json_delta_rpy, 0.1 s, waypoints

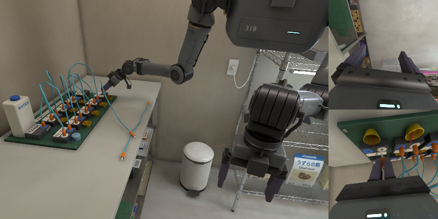R -67 -804 92, 22 -69 -69, 95 31 -2, 12. L 535 -30 226, 0 0 -100, 0 100 0, 94. Base. Camera 905 -124 590, -84 -25 -48, -32 95 6

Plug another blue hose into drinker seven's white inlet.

{"right": {"position": {"x": 2.8, "y": -9.1, "z": -11.1}, "rotation": {"roll": -0.9, "pitch": -1.1, "yaw": -0.9}, "grip": 0.00}, "left": {"position": {"x": -0.1, "y": -0.1, "z": 0.0}}, "base": {"forward": 0.1, "left": 0.0, "turn_left": 0.0}}
